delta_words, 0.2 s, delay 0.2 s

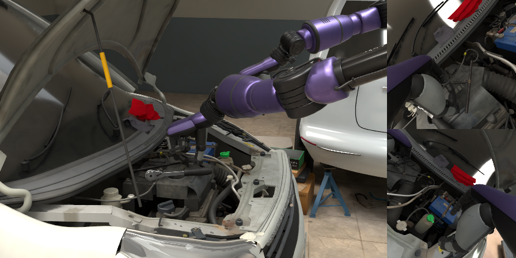R 253 513 2147, -6 100 1, -99 -7 14, 55, tips 26 26 218, 26 138 219, 11 77 130, -17 70 115, -37 68 104. L -25 648 1789, -6 100 3, 90 7 -44, 0, tips 30 -68 194, 32 -94 199, 11 -79 110, -18 -75 98, -39 -73 89. Camera 726, 0 27 96, 100 -1 0

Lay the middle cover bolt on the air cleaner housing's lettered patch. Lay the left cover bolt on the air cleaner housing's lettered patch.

R down 1t501500500m500500500r500500500l501500500 L left 2 down 6 near 4 tipaway 0t500496500i501506497m500500500r500500499l501500500
